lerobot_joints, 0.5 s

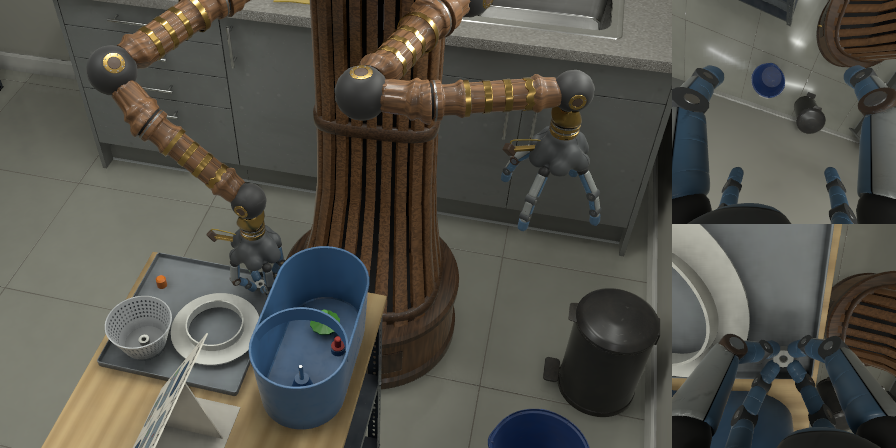R joints 39 86 -130 110 68 -54 -53, 550 -181 34, 0 1 -100, -67 74 0, 22, tips 0 -21 178, 20 0 178, 0 20 178, -21 -1 177. L joints -27 89 89 132 -89 -92 -42, 444 480 348, 2 -1 -100, -47 -89 0, 195, tips 0 110 179, 110 0 179, 0 -110 179, -110 0 179. Torso joints 433. Base. Camera 1845 336 1638, -68 -17 -71, -21 98 -3
{"right_j1.pos": 39.3, "right_j2.pos": 85.6, "right_j3.pos": -130.2, "right_j4.pos": 110.2, "right_j5.pos": 68.4, "right_j6.pos": -54.3, "right_j7.pos": -52.9, "right_grip.pos": 11, "right_thumb_x.pos": 0.0, "right_thumb_y.pos": -21.3, "right_thumb_z.pos": 177.5, "right_index_x.pos": 20.2, "right_index_y.pos": 0.3, "right_index_z.pos": 177.5, "right_middle_x.pos": -0.3, "right_middle_y.pos": 20.0, "right_middle_z.pos": 178.2, "right_ring_x.pos": -21.3, "right_ring_y.pos": -0.6, "right_ring_z.pos": 177.4, "left_j1.pos": -27.2, "left_j2.pos": 88.9, "left_j3.pos": 89.1, "left_j4.pos": 131.9, "left_j5.pos": -88.6, "left_j6.pos": -92.2, "left_j7.pos": -42.4, "left_grip.pos": 100, "left_thumb_x.pos": 0.0, "left_thumb_y.pos": 109.8, "left_thumb_z.pos": 178.8, "left_index_x.pos": 109.9, "left_index_y.pos": 0.0, "left_index_z.pos": 178.8, "left_middle_x.pos": 0.0, "left_middle_y.pos": -109.8, "left_middle_z.pos": 178.8, "left_ring_x.pos": -109.8, "left_ring_y.pos": 0.0, "left_ring_z.pos": 178.8, "t1.pos": 433.0, "forward.pos": 0.0, "left.pos": 0.0, "turn_left.pos": 0.0}

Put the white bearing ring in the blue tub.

{"right_j1.pos": 40.6, "right_j2.pos": 94.5, "right_j3.pos": -123.1, "right_j4.pos": 116.8, "right_j5.pos": 77.7, "right_j6.pos": -58.4, "right_j7.pos": -53.9, "right_grip.pos": 4, "right_thumb_x.pos": 0.0, "right_thumb_y.pos": -11.6, "right_thumb_z.pos": 172.5, "right_index_x.pos": 6.0, "right_index_y.pos": 0.2, "right_index_z.pos": 169.9, "right_middle_x.pos": 0.2, "right_middle_y.pos": 3.9, "right_middle_z.pos": 169.6, "right_ring_x.pos": -6.8, "right_ring_y.pos": -0.1, "right_ring_z.pos": 169.7, "left_j1.pos": -27.2, "left_j2.pos": 88.6, "left_j3.pos": 89.6, "left_j4.pos": 131.9, "left_j5.pos": -88.1, "left_j6.pos": -92.1, "left_j7.pos": -42.4, "left_grip.pos": 100, "left_thumb_x.pos": 0.0, "left_thumb_y.pos": 109.8, "left_thumb_z.pos": 178.8, "left_index_x.pos": 109.9, "left_index_y.pos": 0.0, "left_index_z.pos": 178.8, "left_middle_x.pos": 0.0, "left_middle_y.pos": -109.9, "left_middle_z.pos": 178.8, "left_ring_x.pos": -109.9, "left_ring_y.pos": 0.0, "left_ring_z.pos": 178.8, "t1.pos": 436.9, "forward.pos": 0.0, "left.pos": -0.1, "turn_left.pos": 0.0}
